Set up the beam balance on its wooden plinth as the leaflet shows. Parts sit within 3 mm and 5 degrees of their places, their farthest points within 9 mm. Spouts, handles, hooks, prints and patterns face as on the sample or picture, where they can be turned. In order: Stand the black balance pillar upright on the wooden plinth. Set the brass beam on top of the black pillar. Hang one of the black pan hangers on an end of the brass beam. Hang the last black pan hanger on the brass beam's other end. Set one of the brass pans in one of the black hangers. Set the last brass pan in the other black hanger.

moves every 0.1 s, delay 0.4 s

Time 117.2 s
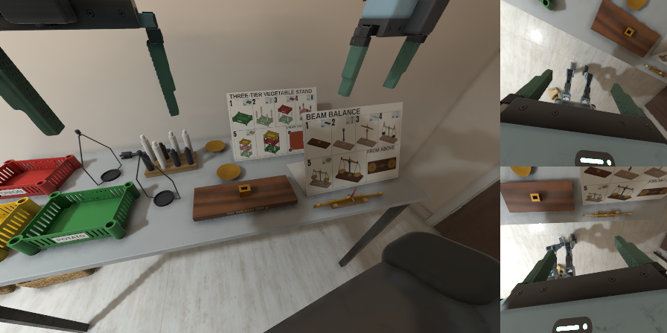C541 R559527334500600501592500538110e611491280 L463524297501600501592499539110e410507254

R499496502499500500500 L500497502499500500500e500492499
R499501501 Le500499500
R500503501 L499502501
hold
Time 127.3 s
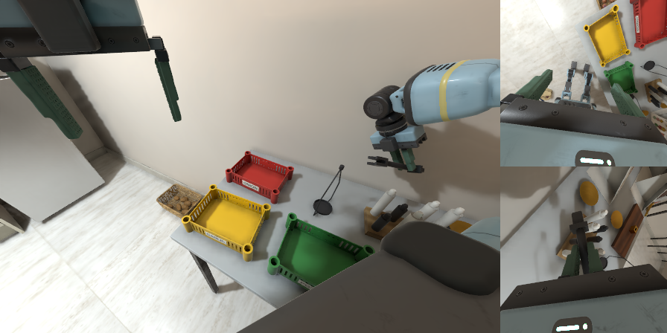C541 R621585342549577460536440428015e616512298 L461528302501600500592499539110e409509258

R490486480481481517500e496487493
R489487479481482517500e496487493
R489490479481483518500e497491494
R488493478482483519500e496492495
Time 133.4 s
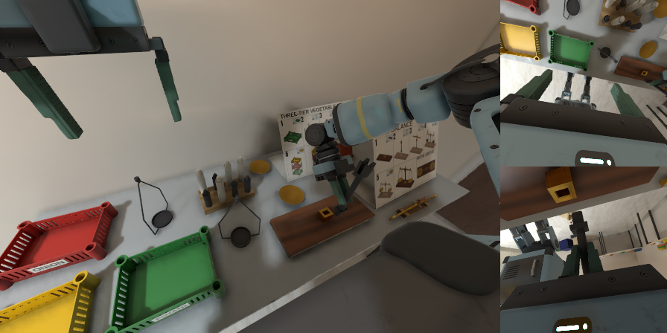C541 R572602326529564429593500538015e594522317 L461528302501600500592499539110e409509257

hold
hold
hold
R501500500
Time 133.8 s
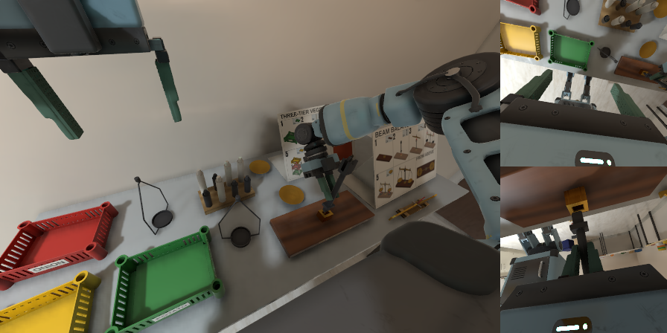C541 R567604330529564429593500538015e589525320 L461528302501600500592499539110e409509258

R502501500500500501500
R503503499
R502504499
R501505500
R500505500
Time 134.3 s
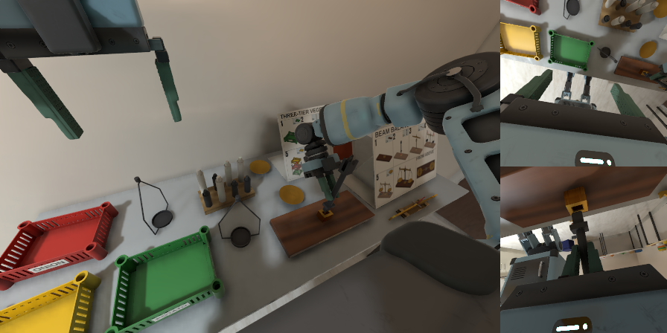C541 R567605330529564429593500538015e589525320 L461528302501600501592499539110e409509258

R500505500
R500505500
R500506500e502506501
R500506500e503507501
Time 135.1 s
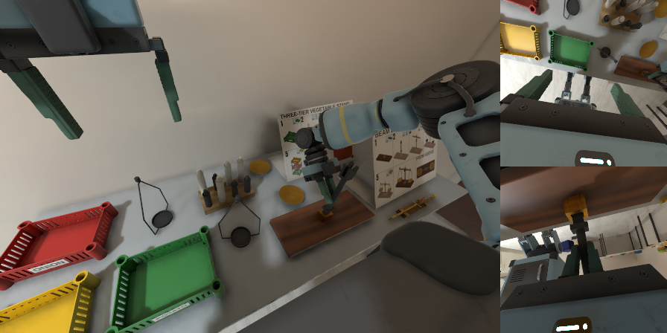C541 R568609330529564429592500538015e589528320 L461528302501600500592499539110e409509258

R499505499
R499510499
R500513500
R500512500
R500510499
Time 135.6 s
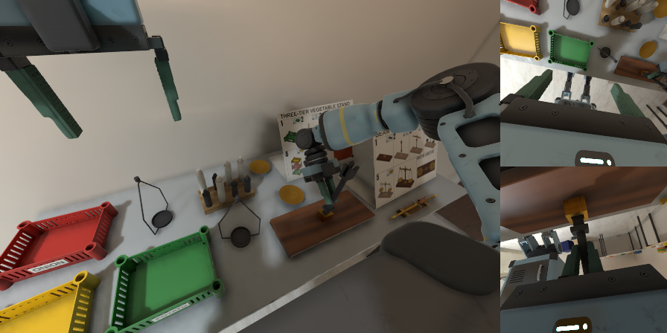C541 R568609330529564429592500538015e589529320 L461528302501600501592499539110e409509258

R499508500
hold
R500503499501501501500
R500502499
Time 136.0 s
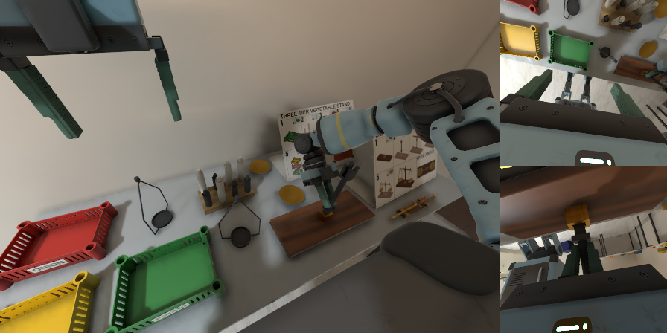C541 R568614330529564429592500538016e588531321 L461528302501600501592499539110e409509258

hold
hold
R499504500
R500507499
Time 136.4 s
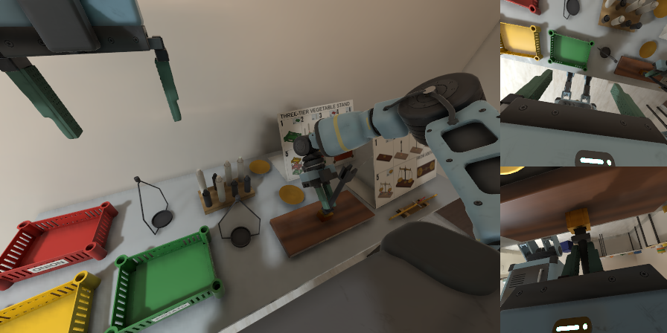C541 R568615330530564429592500539016e588532322 L461528302501600500592499539110e409509258

R500508499
R500509499
R500509499
R500508499
R500508499
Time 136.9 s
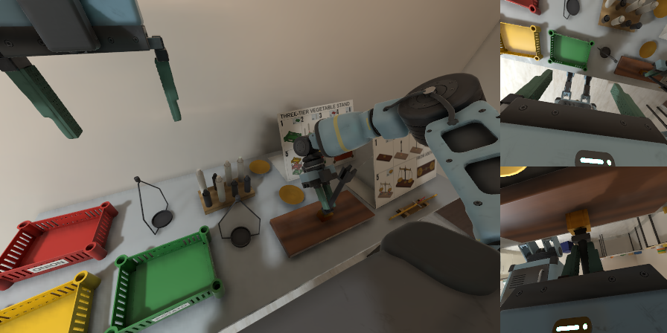C541 R568616330530564430592500539016e587533322 L461528302501600501592499539110e409509258

R500509499
R500500500500500500500
hold
hold
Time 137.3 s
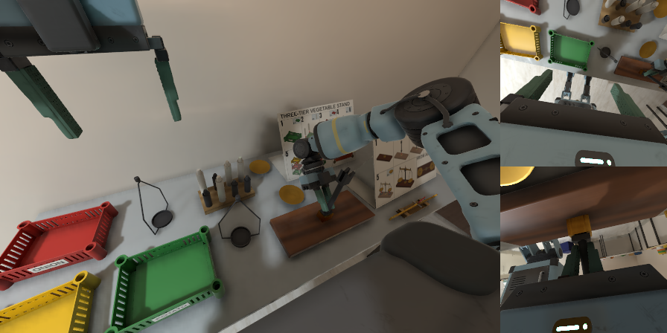C541 R568619330529564429592500538016e587534322 L461528302501600501592499539110e409509258

hold
hold
hold
R499502499501500501500
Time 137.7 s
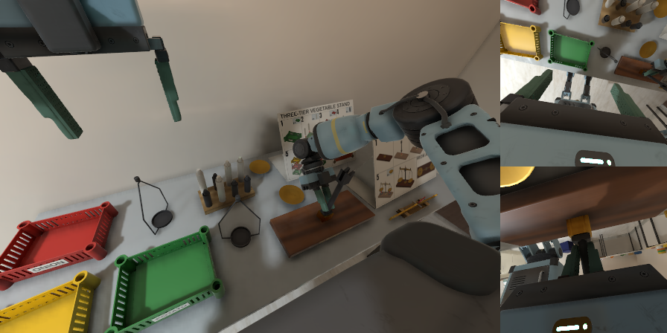C541 R568619330530564429592500538016e587534322 L461528302501600500592499539110e409509257

R499504499
hold
hold
hold
R500500501500500500500
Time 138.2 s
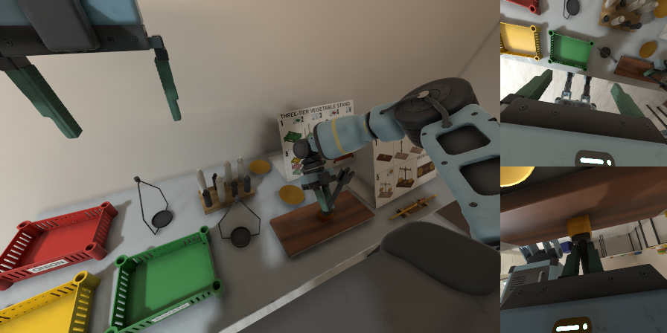C541 R568619330530565430592500539016e587534322 L461528302501600501592499539110e409509258

hold
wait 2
R500499500500500500500
hold
hold
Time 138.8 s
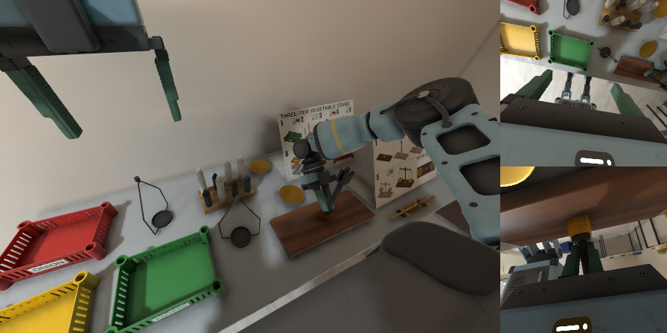C541 R568619330530564430592500539016e587534322 L461528302501600501592499539110e409509258

hold
R500500500500500500524
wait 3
R499500502
R496496507
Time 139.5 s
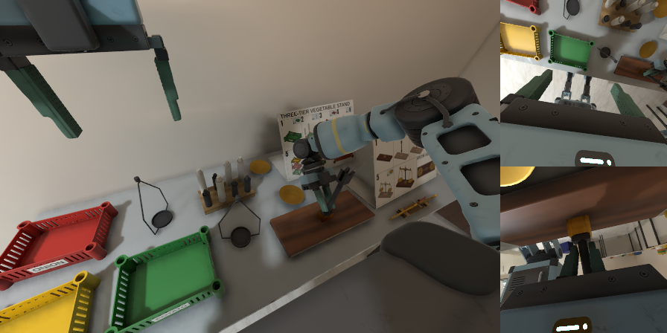C541 R568619330530565430592500539027e587534322 L461528302501600501592499539110e409509258

R494492512500501501500
R493489515
R494488514500500500500
R496492508
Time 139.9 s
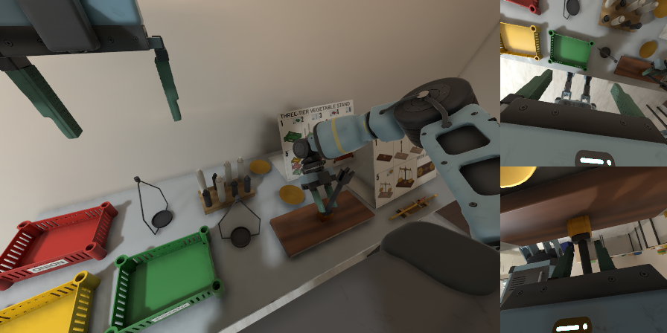C541 R567618331530565430592500539040e587534322 L461528302501600501592499539110e409509258

hold
hold
R501500502500500500486
R506496509501497502500
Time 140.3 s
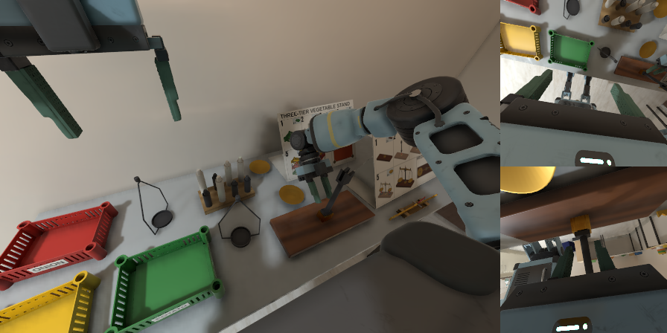C541 R565614337529565429592500538040e583534323 L461528302501600501592499539110e409509258

R513492516503493506500
R523489521505487510500
R533489521506482513500
R540493515506478515500
R544497507507475514500
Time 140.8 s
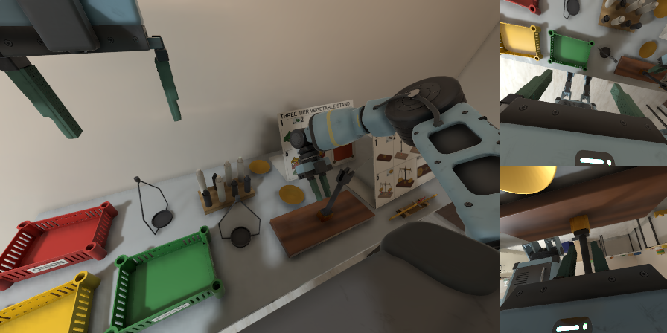C541 R566613338529565430592501540026e583534323 L461528302501600501592499539110e409509258

R547501499507474513500
R549504494507474512500
R549507490506475509500
R547507488506476507500
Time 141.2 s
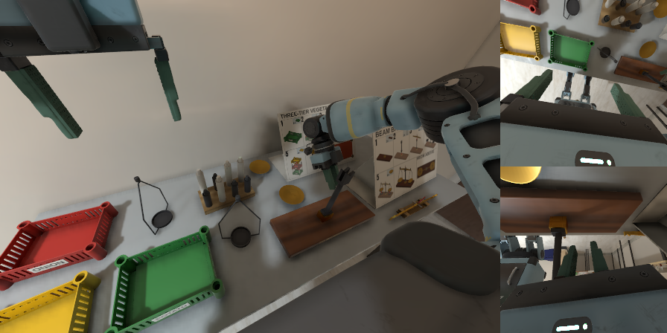C541 R579609346532577444578513562026e594529319 L461528302501600501592499539110e409509257

R542507488505478505500
R537507489504480503500
R533507491504482502500
R529508492503484502500e530567456
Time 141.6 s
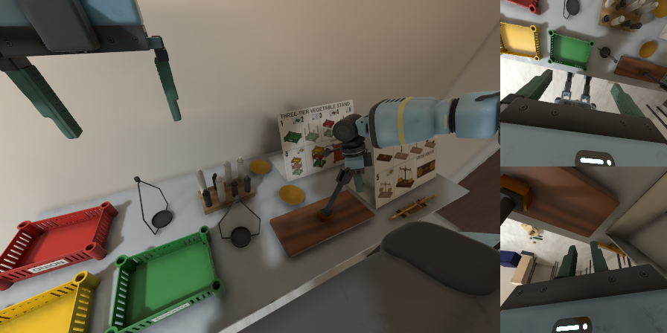C541 R600610344535587466545516588026e616528305 L461528302501600501592499539110e409509258

R527509492503485501500e518571459
R532509491504484500500e511562455
R540510491505479499500
R546512493505476498500
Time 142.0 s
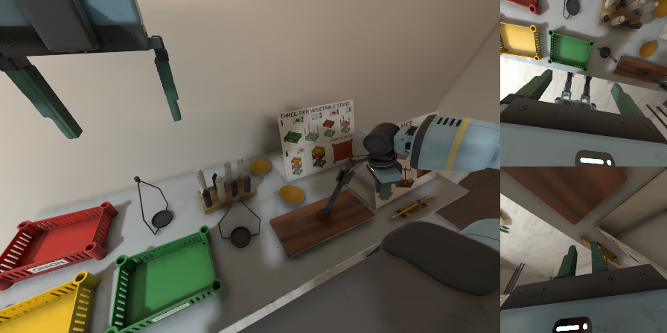C541 R616614339537592484515511598026e635542286 L461528302501600501592499539110e409509258

R546513499505476497500
R539512505504480496500
R527510509502489497500
R515507509
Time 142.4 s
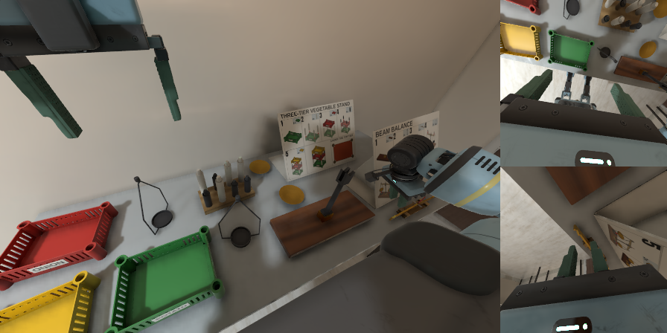C541 R629618336537593500488505599026e641570266 L461528302501600501592499539110e409509257

R505503506
R501500502
hold
hold
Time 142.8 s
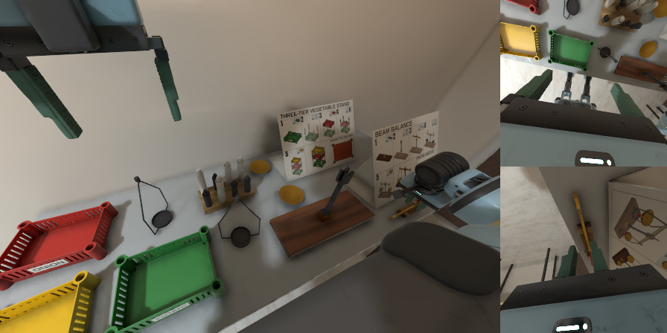C541 R645623337538591515462501592026e642576254 L461528302501600501592499539110e409509258

hold
R503511502501500500500
R506521504
R508523504501500500500
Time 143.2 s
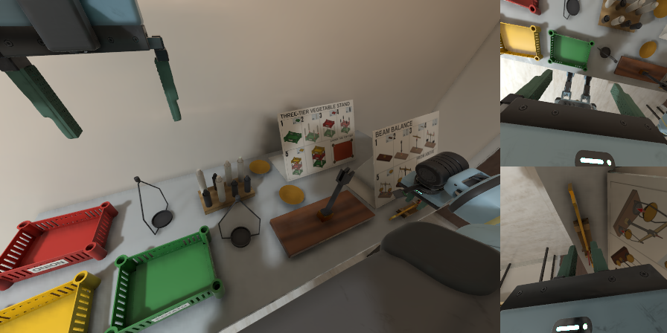C541 R647624339538591516462501592026e642576255 L461528302501600501592499539110e409509258

R507519504
R505516502
R505512502
hold
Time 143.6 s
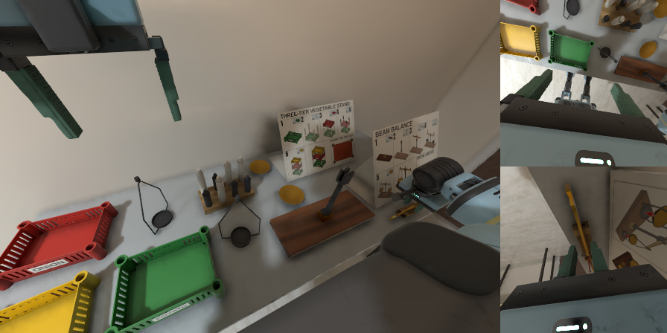C541 R648630340539591516462500592026e642576255 L461528302501600501592499539110e409509258

R501502500
hold
R500500500500500500474
R500500500
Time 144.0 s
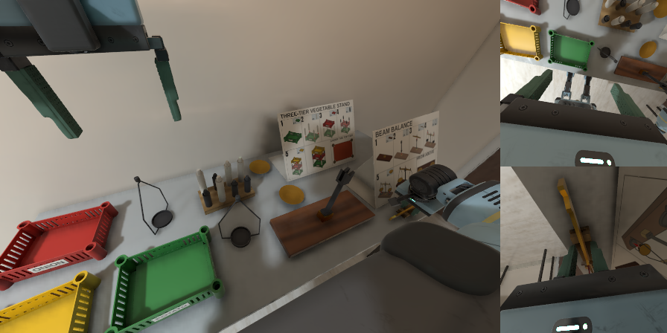C541 R651636341539591517462499592026e641577256 L461528302501600501592499539110e409509258

hold
hold
hold
hold
hold
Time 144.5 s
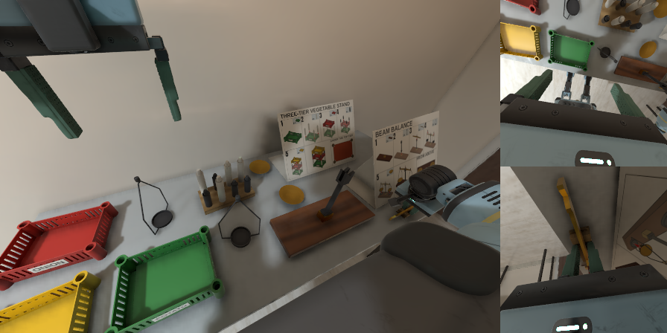C541 R651636341539591517462499592009e641577256 L461528302501600501592499539110e409509258

hold
R500492500
R499482501
R495473502
R490469503
R478467506
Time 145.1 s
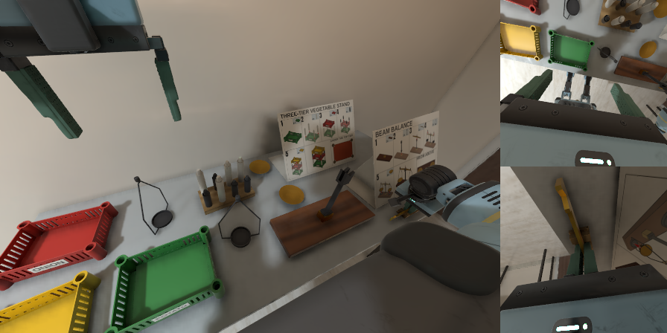C541 R651636341538591517462499592004e641577256 L461528302501600501592499539110e409509258

R466467509
R459469512
R457472512
R456472512
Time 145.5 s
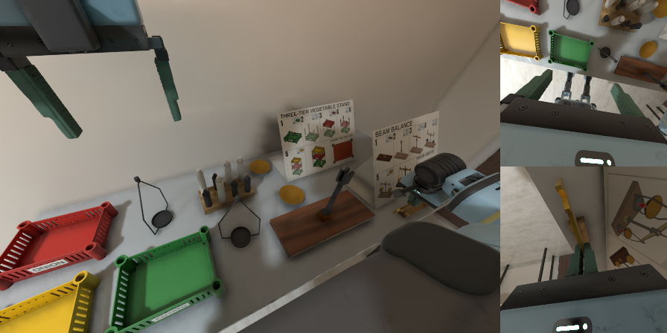C541 R648625342538591517462499592004e642575256 L461528302501600501592499539110e409509258

R456472512
R457470512
R457469512
R457469510
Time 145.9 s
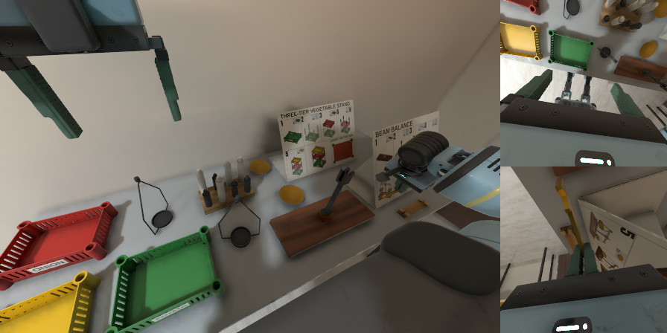C541 R630611346539591517462499592004e642568266 L461528302501600500592499539110e409509257

R457468509
R458468507e479456526
R458468505
R458468501
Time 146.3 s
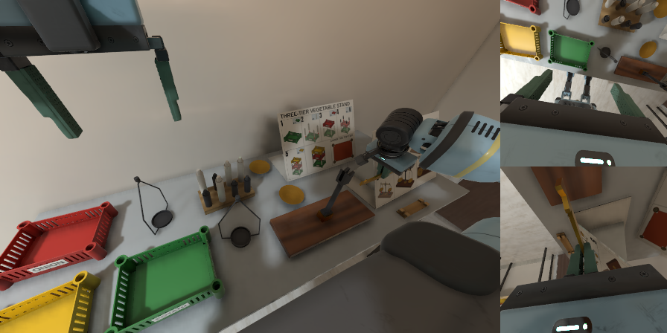C541 R612598351539591517462500592004e639551280 L461528302501600500592499539110e409509257

R457468497
R457471491
R457473486500500500500
R459479478
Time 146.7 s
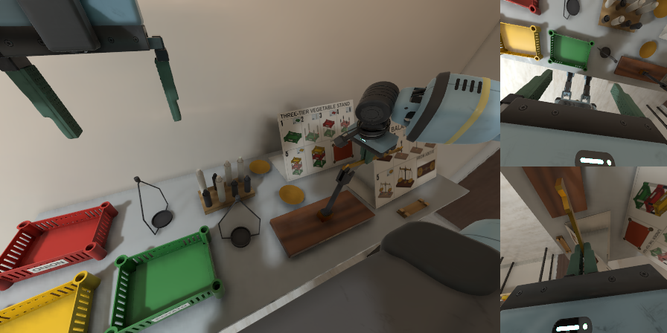C541 R594584354539591517462500592004e630531292 L461528302501600500592499539110e409509257

R460485471499500500500
R464492467e483485506
R468498466
R477502472
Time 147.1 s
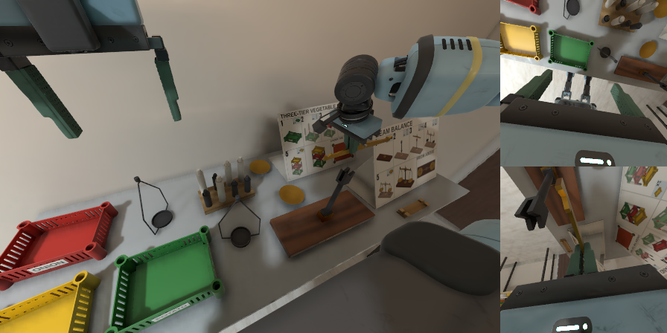C541 R575572349539590517462499592004e619517298 L461528302501600500592499539110e409509257

R485502480
R493501490
R498500497
R500500500
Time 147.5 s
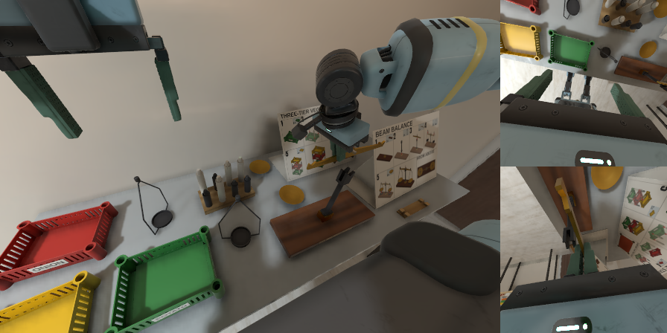C541 R560569335540590516462500592004e611509301 L461528302501600500592499539110e409509258

hold
hold
hold
R503502495
R505506491501501500500
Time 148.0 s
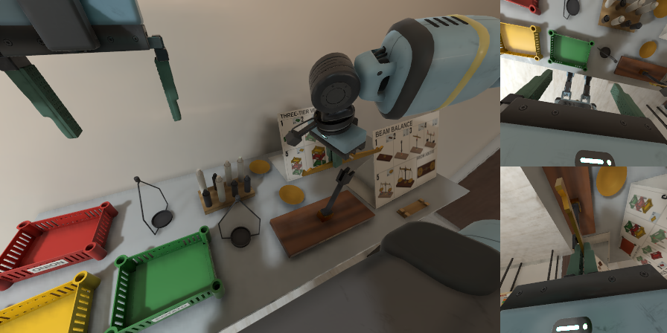C541 R557570331539591516462500592004e608507301 L461528302501600501592499539110e409509257

R505508491
R504508493
R502508497500500499500
R500508499
R500510500
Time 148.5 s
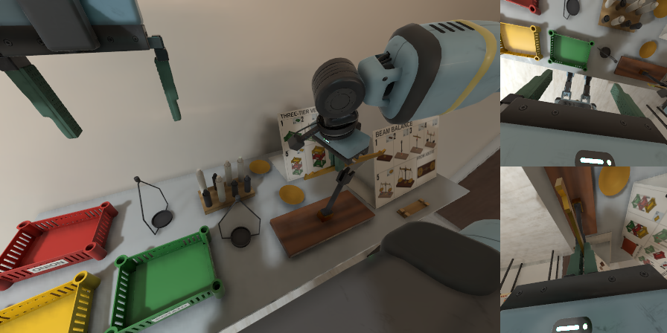C541 R559572329539591516463499593004e610508301 L461528302501600501592499539110e409509258

R500512500
R500513499
R500511499
R500506500
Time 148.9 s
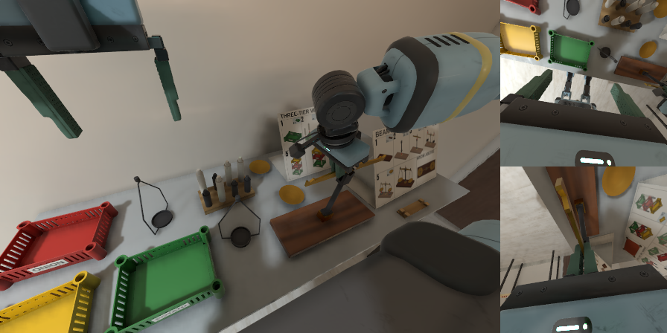C541 R559576328540590516463500593004e610510301 L461528302501600500592499539110e409509257

hold
hold
R500501500500500501518
hold
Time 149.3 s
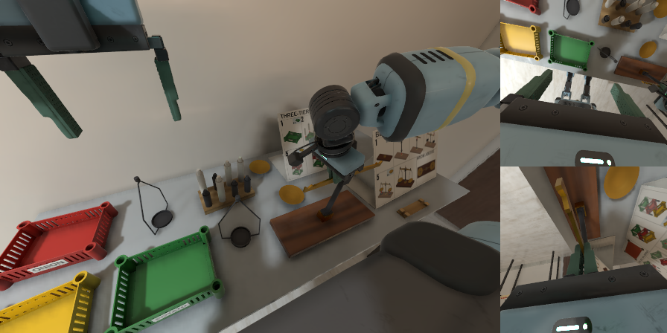C541 R560581328540590516463500593004e610511302 L461528302501600501592499539110e409509257

hold
hold
R499498500
R496491499e498498500
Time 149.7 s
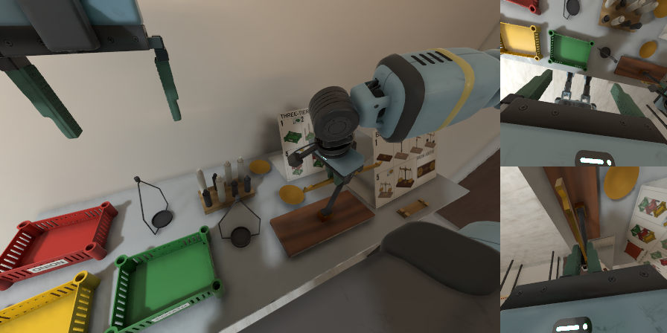C541 R560581328539590516463499593020e610511303 L461528302501600501592499539110e409509258

R493483497e494495500
R491479496
R491480497
R495488498
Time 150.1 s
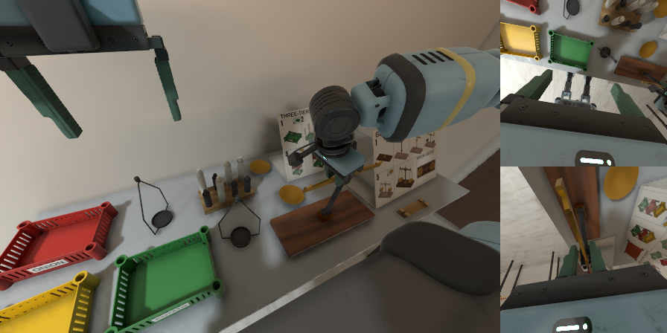C541 R559581328539591516463499593022e610511302 L461528302501600500592499539110e409509258

hold
hold
hold
R492495504501503503514 L499510502500495500460e496499497
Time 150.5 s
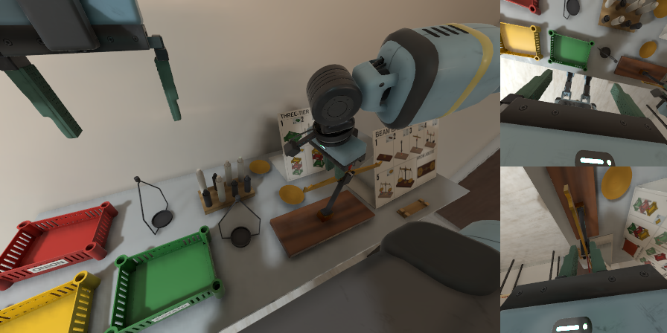C541 R556572326539591517463499593022e608508302 L461528302501600501592499539110e409509258

R481490507503506506500 L496522505500489500460e491498493
R469490507505511512500 L491532509500482500460e488496489
R460494505506515517500 L485537513500475500460e488494487
R455501501505518520500 L480537517501471500460e488500491
R452506497504518522500 L477535520501470499472e489509498
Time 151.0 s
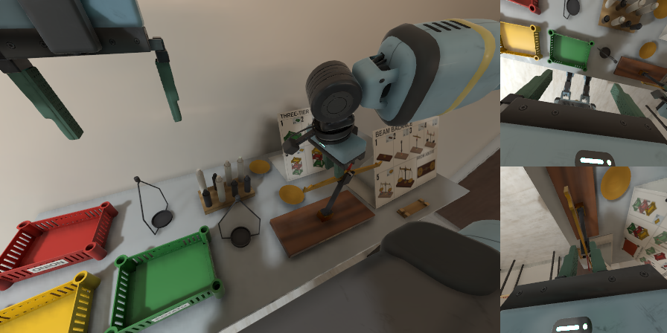C541 R554571327538591516464498593029e607507302 L461530302500600500591499541108e408509257

R450511493502518523500 L474534522501470499500e490513501
R450514489500517524500 L471532523500471500500
R451514486499517524500 L470529523500471500500
R453513483498516524500 L470528523500470500500
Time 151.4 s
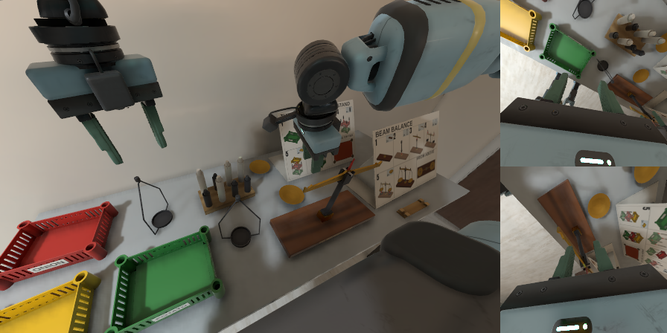C541 R538569329520596518486485598036e601504304 L455545308500600501572499570050e404508253

R456509479496514524500 L470526523500470500500
R461505478496512522500e497507506 L470525523500471500500
R472501481496508516500 L472523521500471500500
R483499485497505510500 L473520520500470501500
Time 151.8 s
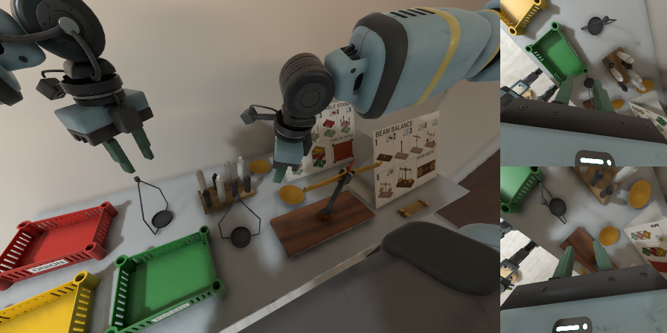C541 R517574325491598518518484597036e596505307 L443559318501600501534499594036e400514254

R492498491499502505500 L477516517500472501500
L481512513500474501500
R500500499 L487507508500480500500
L493503505500487500500
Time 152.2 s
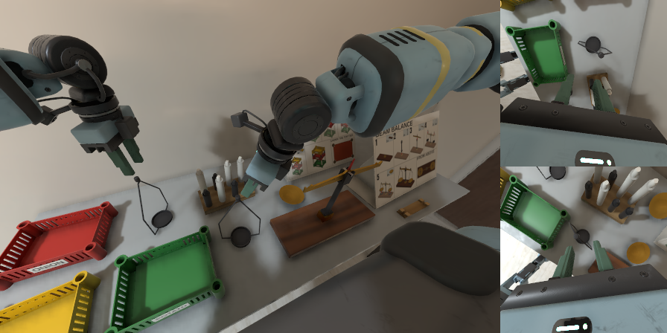C541 R501576317465592517538497592036e594506309 L430570327501600500490500599036e399520257

L497501502500494500500
hold
hold
hold
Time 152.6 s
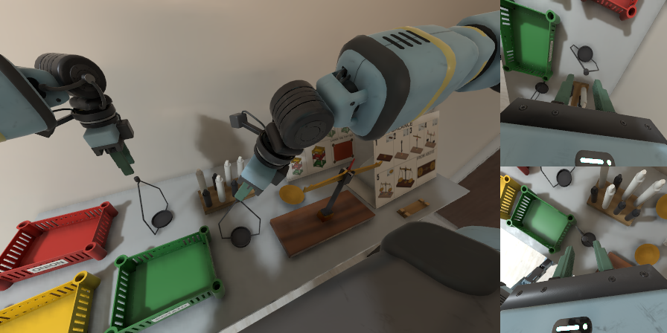C541 R499576314462591517540500592036e593506309 L421575333500600500453500588036e401523259

hold
R496510503 L500511500501500501500e497501498
R493520506500499500500 L499521499e495504498
R492522506 L499523499
R493517505 L500518500
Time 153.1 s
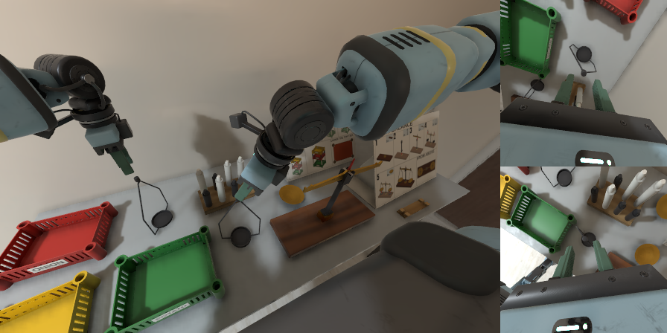C541 R499576314462591517540500592036e593506309 L421575334500600500448500586036e401524259

R494513504e492507507 L501514500501500500500
R496512502e494511508 L500512500
R497507501 L500507500
L500503500
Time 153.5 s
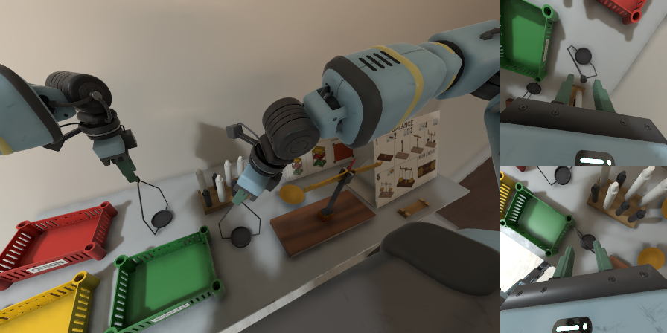C541 R496583316462591517539500592036e590508312 L421583333499600500448499586036e400525259

hold
R501499500500500500464 L500500500500500500464
R500500500 L500500500
hold
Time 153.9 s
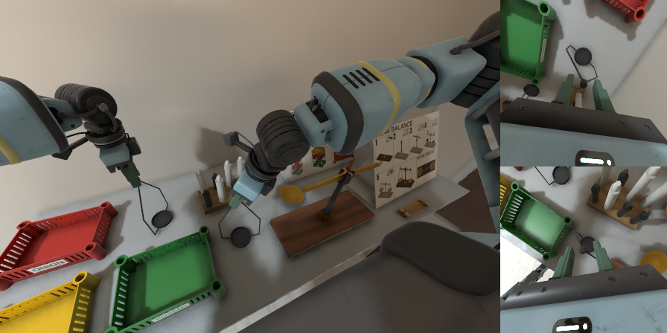C541 R494587317462591517539500592036e587512315 L420587334499600501448499586036e399528259

hold
hold
hold
hold
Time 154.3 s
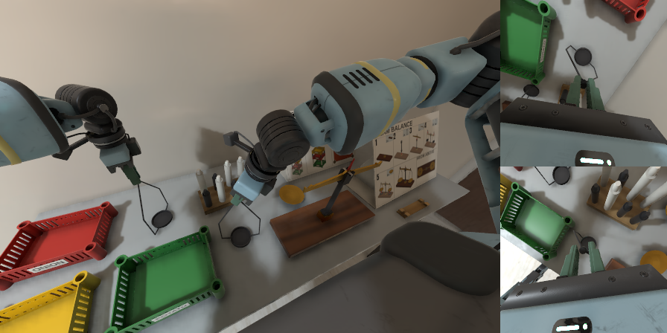C541 R494587317461591517539500592013e587512315 L420587334499600501448499586012e399528259

hold
R500492500 L500492500
R500483500 L500484500
R501477498500496500500 L503479499500498500500
R502478494500491501500 L508479498500495500500
R504483488500484501500 L517474495500491500500
R506489482501477501500 L527471492500487500500
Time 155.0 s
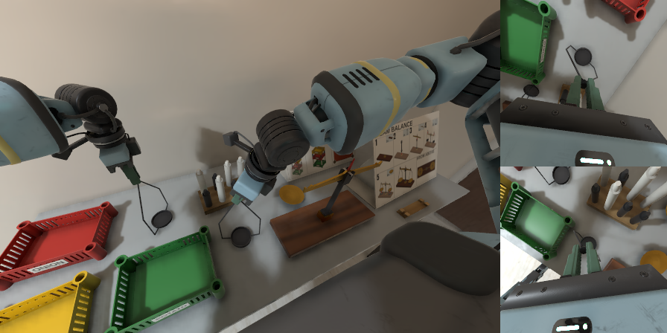C541 R494586317462591517539500592012e587511314 L420586333499600501448499586012e399527259

R508493479501472500500 L534472489500485500500
R508494477500471500500e512514502 L537476487500484500500
R508493478500471500500e510515503 L538481486500483500500
R508493479500473501500 L539486486500483500500
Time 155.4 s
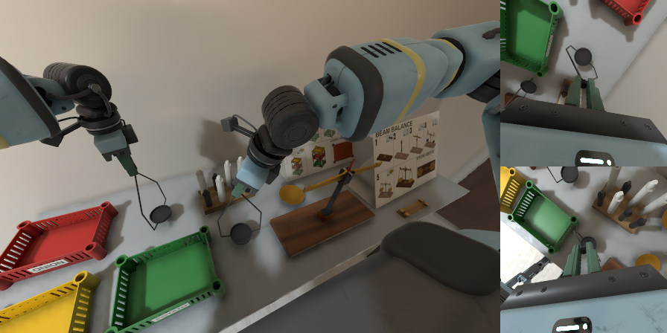C541 R495577315459591511526500596012e592509312 L424577332500600501442499581012e401522259

R507492482500479501500 L539490486500483500500
R506492486500485500500 L541492487500483500500
R504495492500492500500 L541493488500484500500
R501499497 L540494489499486500500
